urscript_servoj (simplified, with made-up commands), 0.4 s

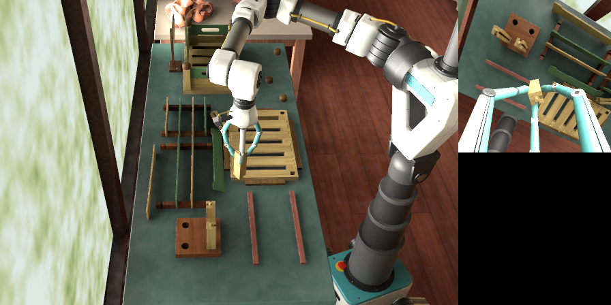R joints 106 48 -106 102 -81 83 -16, 494 -171 220, 1 0 -100, -37 -93 0, 28, tips 0 -20 199, 18 11 199, -18 10 199. Torso joints 412. Base. Camera 949 829 1328, -27 -65 -71, -93 36 2
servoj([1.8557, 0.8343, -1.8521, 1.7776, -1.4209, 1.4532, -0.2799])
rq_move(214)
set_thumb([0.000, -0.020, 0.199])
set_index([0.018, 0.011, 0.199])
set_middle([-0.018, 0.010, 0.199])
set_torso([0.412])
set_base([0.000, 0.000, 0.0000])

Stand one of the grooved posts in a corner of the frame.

servoj([1.8239, 1.0522, -1.8873, 2.1809, -1.5330, 1.4202, -0.5723])
rq_move(236)
set_thumb([0.000, -0.009, 0.196])
set_index([0.006, 0.002, 0.194])
set_middle([-0.006, 0.002, 0.195])
set_base([0.000, 0.000, -0.0002])
